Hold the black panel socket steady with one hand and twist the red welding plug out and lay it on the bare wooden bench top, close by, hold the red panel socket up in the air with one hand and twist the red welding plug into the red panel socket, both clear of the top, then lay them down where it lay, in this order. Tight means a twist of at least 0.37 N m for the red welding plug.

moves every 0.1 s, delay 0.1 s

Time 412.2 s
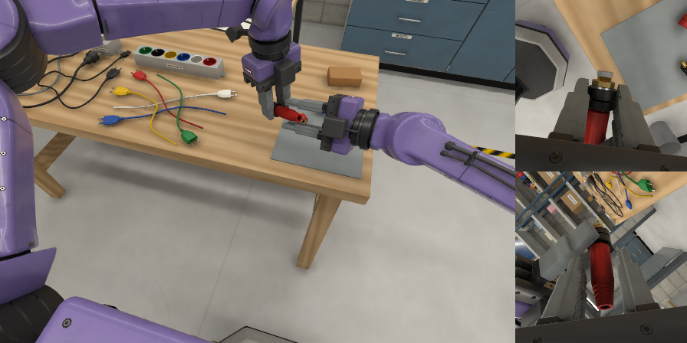C555 R516600356417519552484582445033e618586267 L511605362511599497581493558027e434541319

R500502498466528552500
R499501498466528552500
R499501498466528551500
R499502498466529551500
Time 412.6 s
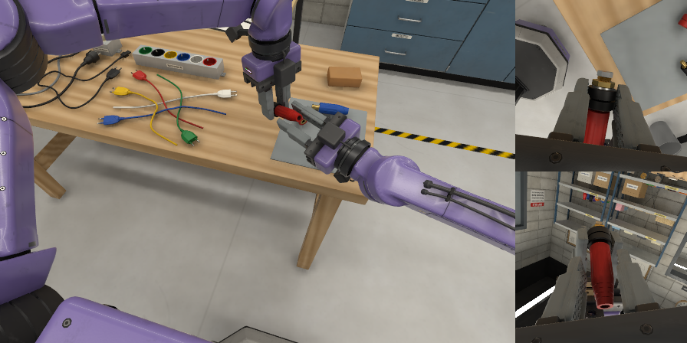C555 R515600356431498573431533436033e619592264 L511605362511599497581493558027e434541319

R499502499466528549500
R498502499470525544500e478525514
R498501499475520536467
R498502499484513524500
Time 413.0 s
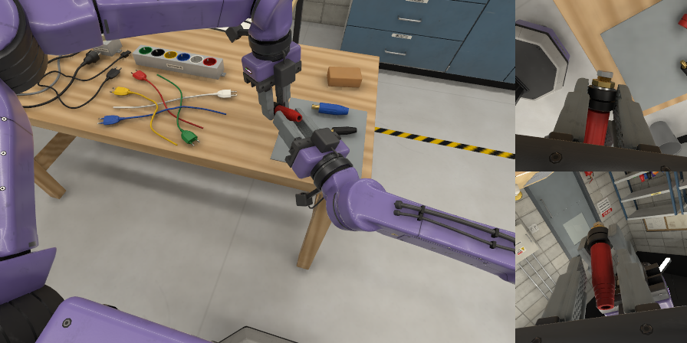C555 R515601355457498590414471458032e615599268 L511605362511599497581493558027e435541319

hold
R500500500497503505500
R500500500
hold
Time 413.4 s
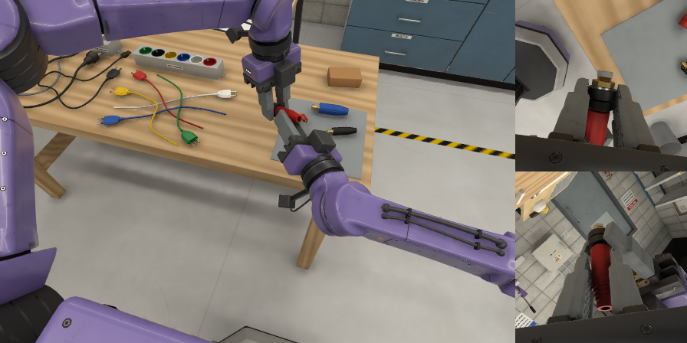C555 R515601355465501594417454470021e611603270 L511606362511599497581493558027e435541319

hold
R500500501505496492500
R500500501511491483500
R500500502521483468500e517485489
R500500502529476456500
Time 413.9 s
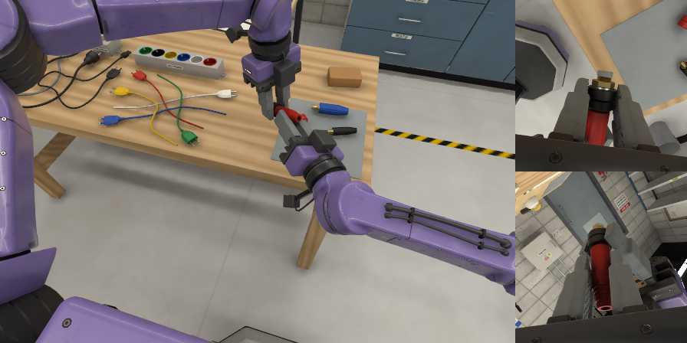C555 R515601356460499592414464463021e612601269 L511605363511599498581492558027e434541319

R501500502536471447500
R501500502538469443500
R501500501539469441500
R500500502539468440500
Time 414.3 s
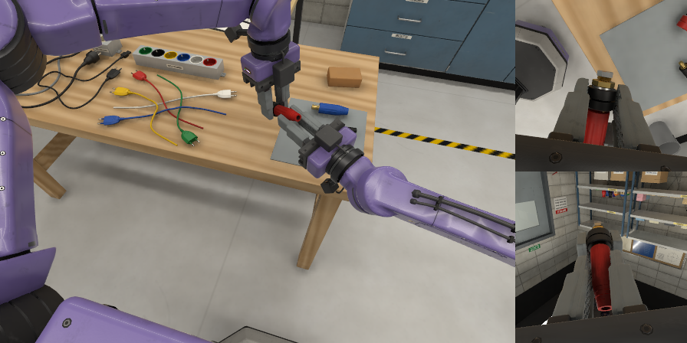C555 R515601356433497574429529436020e618595265 L511605363511599498581492558027e434541319

R500500502540468440500e497486508
R500499502540468440500
R499499501540468440500
R499498501540468440500
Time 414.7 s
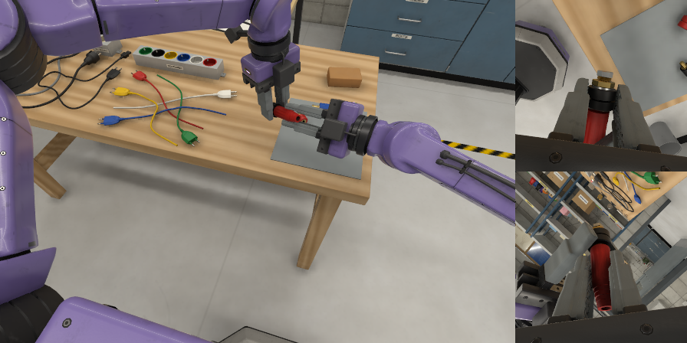C555 R516601357416521550489584447020e618590266 L511606363511599497581493558027e434542319

R498498501540467440500e481460526
R498498501539468441500
R498499501534472449500
R498499501527478459500
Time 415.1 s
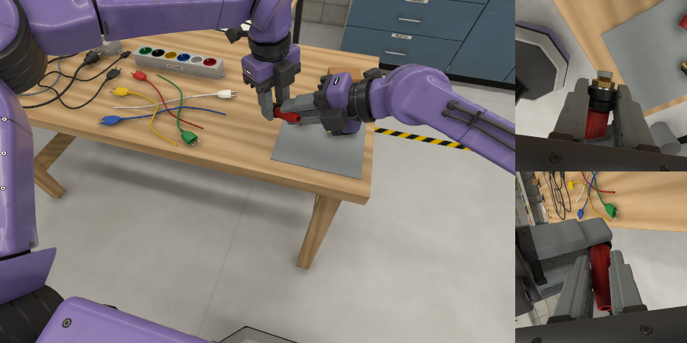C555 R515600357428558537562578499020e612575275 L511606363511599497581493558027e434541319

R498499501517486474500e488482509
hold
hold
hold
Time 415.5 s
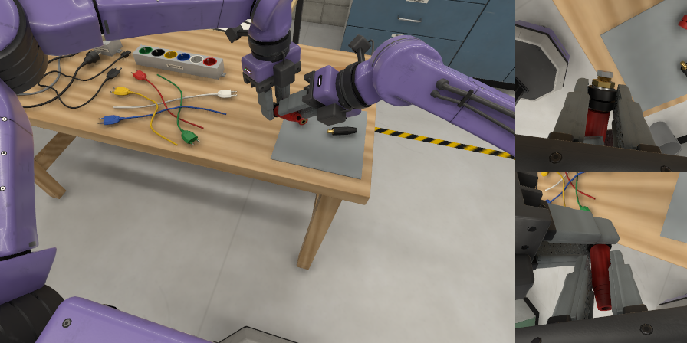C555 R515599357437568538577561518020e610570277 L511605363511599497581493558027e435541319

hold
hold
R498500500501500500510
R499501500500500500509
hold
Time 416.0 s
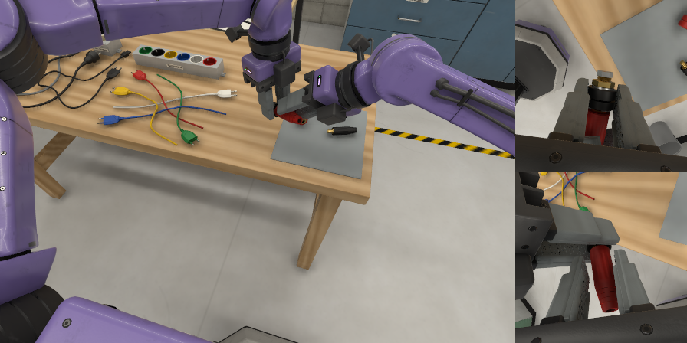C555 R515599357437568539577561519030e609570277 L511605362511599497581493558027e435541319

R499499500500500500500
R500499499497503505503
R501499498492507513500
R502500497484514525500
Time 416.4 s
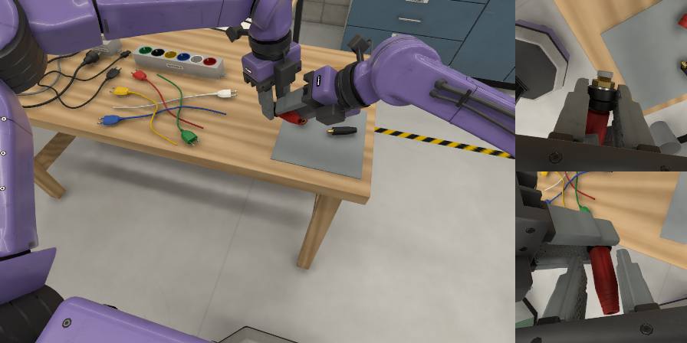C555 R515599357436567538576563517032e609570277 L511605362511599497581493558027e435541319

R502500498476520536500
R502500498470525545500e517535484
R502501499467527550500
R502502499466528551500
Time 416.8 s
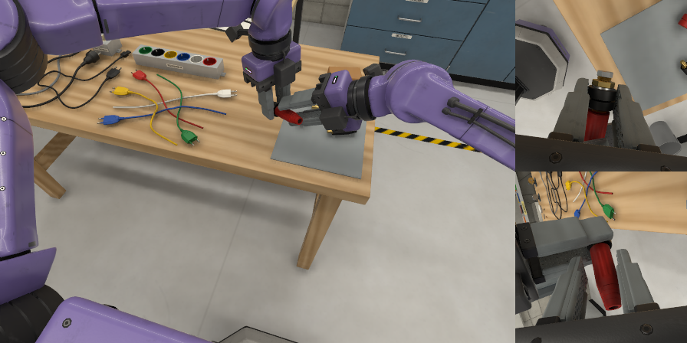C555 R515599356422549539547587484032e614576273 L511605362511599497581493558027e434541319

R501501499466528552500
R501502499466528552500
R500502499465528553500
R500502499465528553500
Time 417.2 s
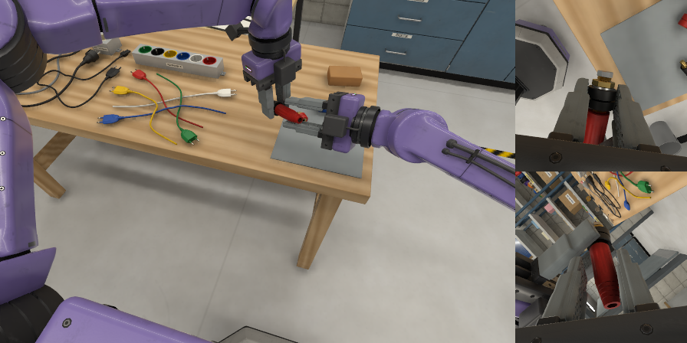C555 R516599356416520551486583446032e618586267 L511604362511599497581493558027e434541319

R499501498465529552500
R499501498466529552500
R499502498466529551500e491516505
R500502498465529552500
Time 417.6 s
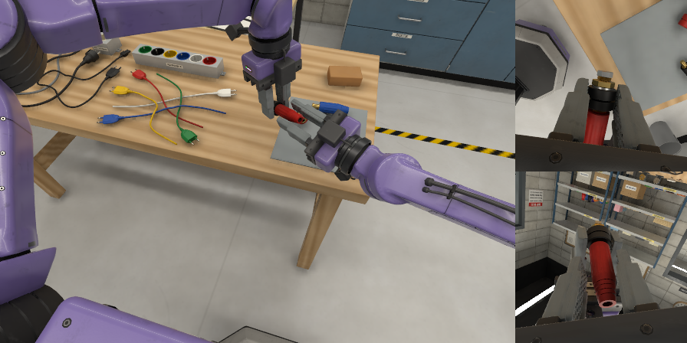C555 R515599356431498572432534436032e620589265 L511604362511599497581493558027e435541319

R500502498465529551500
R499502498468527548500e477526515
R498502499472523541500
R497502500480517530467
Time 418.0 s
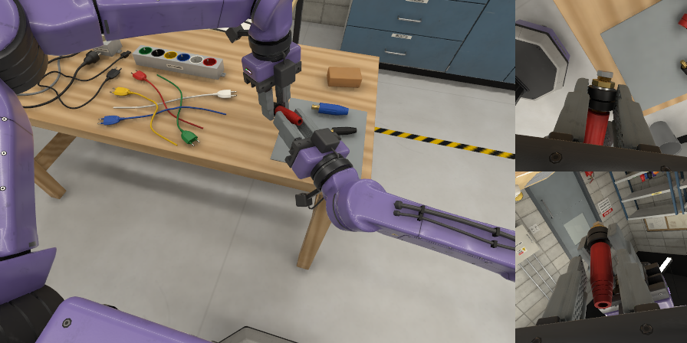C555 R515601355458498591414470459032e615597268 L511605362511599497581493558027e435541319

R498501500488510518500
R499500500
R500500500498502503500
hold
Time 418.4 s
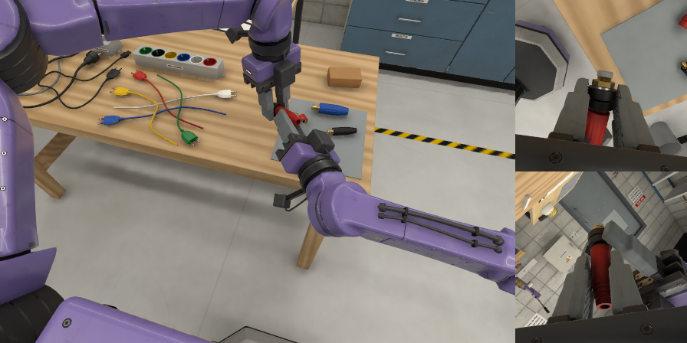C555 R515601355469503595419447475021e610601271 L511606362511599497581493558027e435541319

hold
hold
R499500500499499499500
R500499501498498499500
R500499501497498499500
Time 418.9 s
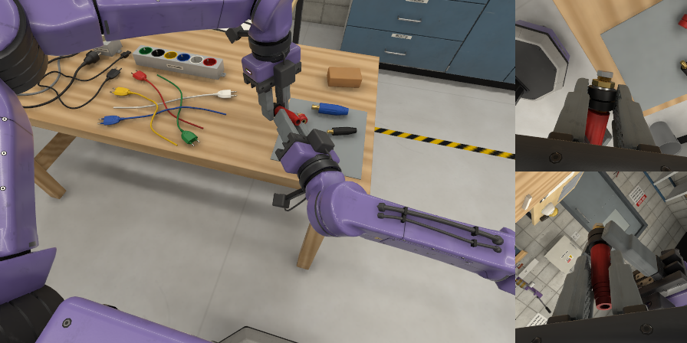C555 R515601355469504595419447475021e610601271 L511606362511599497581493558027e435541319

R500499501496498499500
R499500501496498499500
R499500501496498499500
R499500501497498499500
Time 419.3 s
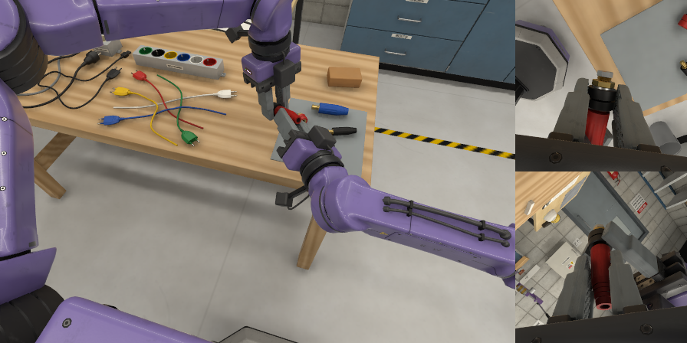C555 R515601356466508594419447476020e611599272 L511605363511599497581493558027e434541319

R500500501497498499500
R500500500498498499500
hold
hold
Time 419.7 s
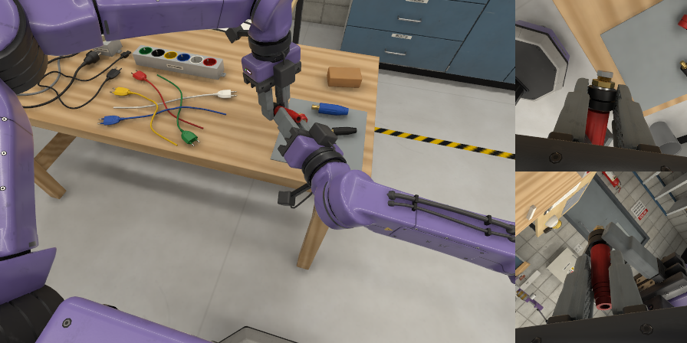C555 R515601356465511593419447475020e611597272 L511606363511599497581493558027e434541319

hold
hold
R499501501504496492500e504500497
R500501501510491484500
R500501502519484471500
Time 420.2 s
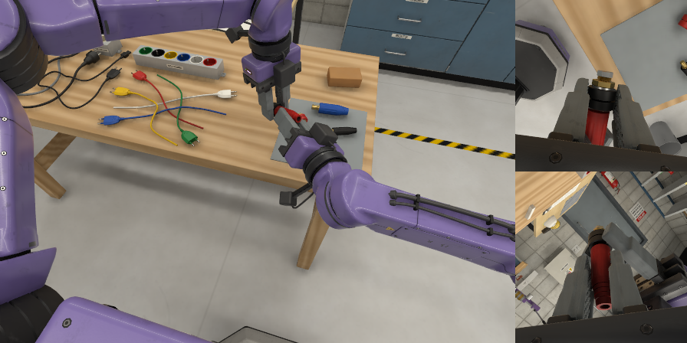C555 R515601356463511592418450473020e612597271 L511606363511599497581493558027e435541319

R501500502526479461500
R502501502530475454500
R502501501532473450500
R501500501533472449500
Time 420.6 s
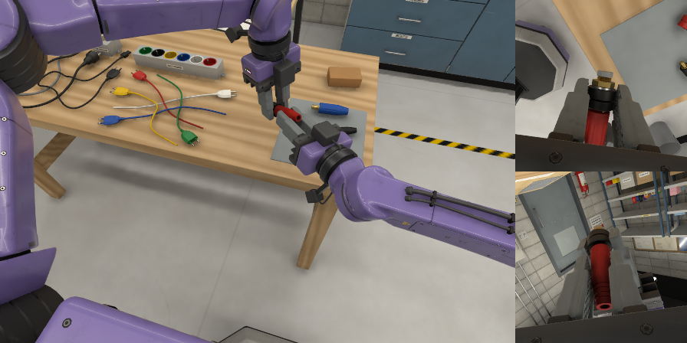C555 R515601356446505584416496446020e616592268 L511605363511599497581493558027e434541319

R501500502534472449500
R501500502534472449500
R501500502534473449500
R501499502534473449500
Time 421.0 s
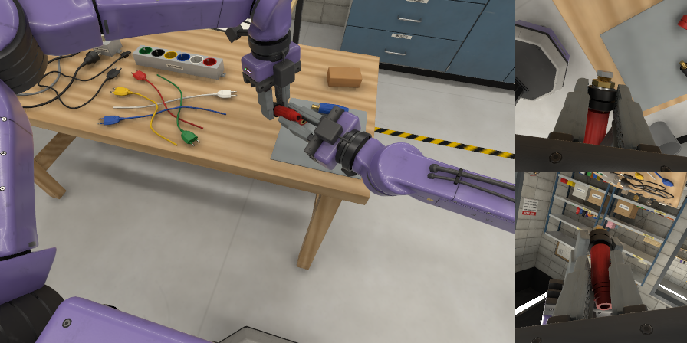C555 R515600356427512567450557435020e619580267 L511605363511599497581493558027e434541319

R501499502534473448500
R500499502534472448500e485455509
R500499502533473450500
R500499502527478458500
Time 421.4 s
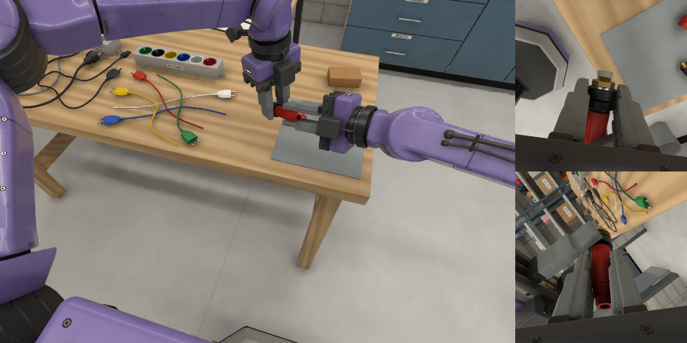C555 R515600356421533552509590457020e617567269 L511605363511599497581493558027e434541319

R500499502521483468500
R500499501513490480500
hold
hold
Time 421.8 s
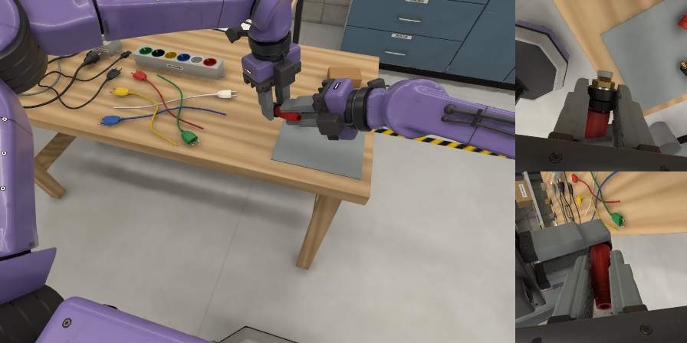C555 R516600357426548547545588482020e613558270 L511606363511599497581493558027e435541319

hold
R500500501
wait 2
R500500501502499498500
R500500500502499497500
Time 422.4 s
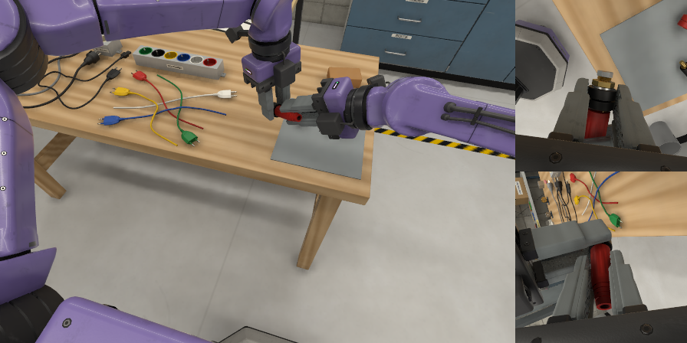C555 R516600357426549547547587484020e612557271 L511606363511599497581493558027e434541319

R501499499502499497500
R502498498
R502498497
R503497496
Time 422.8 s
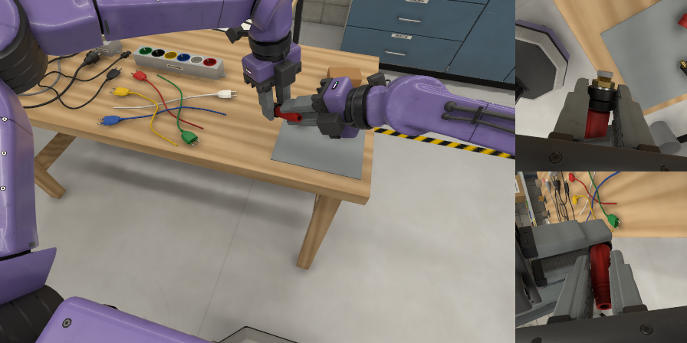C555 R516600356427550547549586486020e612556270 L511605362511599497581493558027e435541319

R504497495
R504496494
R505495494
R505495493
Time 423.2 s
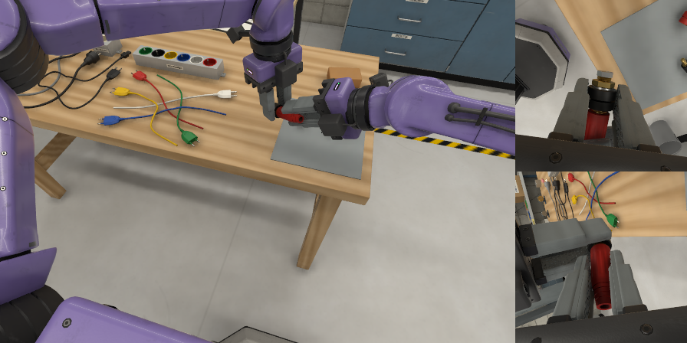C555 R516599355427550547550586486020e613554269 L512605362511599496581493558027e435541319

R500500500500500500500 L500500500500500500500
hold
hold
R500500501
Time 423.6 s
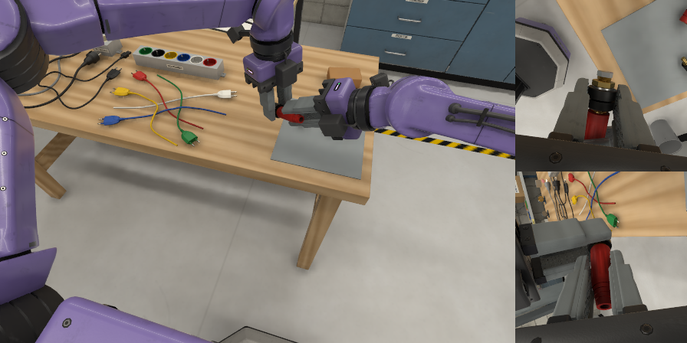C555 R516599355428550547550585486020e613554269 L512605362511599496581493558027e435541319

hold
R500499500
R500499500500500501500
R499500502
R498501503
